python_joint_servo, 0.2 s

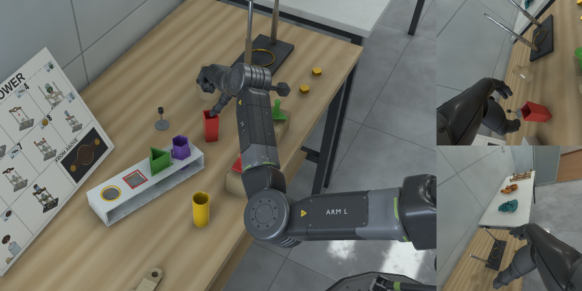R joints 11 134 29 136 -87 80 -9, 382 -305 1201, 76 16 -62, 3 -98 -22, 96, tips 15 -12 123, 21 106 124, 4 106 125, -13 107 122, -28 104 102. L joints 61 11 -55 82 29 -61 1, 623 -29 893, 41 10 -91, -62 76 -19, 54, tips 15 -12 124, 24 -81 125, 7 -82 125, -10 -40 66, -21 -39 59. Torso joints 262. Base. Camera 100 854 1800, 34 -60 -72, -87 -50 1
right.servo_j([0.191, 2.346, 0.502, 2.377, -1.516, 1.398, -0.158])
right.gripper.move(0.096)
right.move_thumb(0.015, -0.012, 0.123)
right.move_index(0.021, 0.106, 0.124)
right.move_middle(0.004, 0.106, 0.125)
right.move_ring(-0.013, 0.107, 0.122)
right.move_little(-0.028, 0.104, 0.102)
left.servo_j([1.061, 0.196, -0.966, 1.439, 0.498, -1.066, 0.013])
left.gripper.move(0.054)
left.move_thumb(0.015, -0.012, 0.124)
left.move_index(0.024, -0.081, 0.125)
left.move_middle(0.007, -0.082, 0.125)
left.move_ring(-0.010, -0.040, 0.066)
left.move_little(-0.021, -0.039, 0.059)
torso.move(0.262)
base.move(0.000, 0.000, 0.000)

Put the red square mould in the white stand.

left.servo_j([1.048, 0.196, -0.972, 1.431, 0.495, -1.046, 0.005])
left.gripper.move(0.055)
left.move_middle(0.007, -0.081, 0.125)
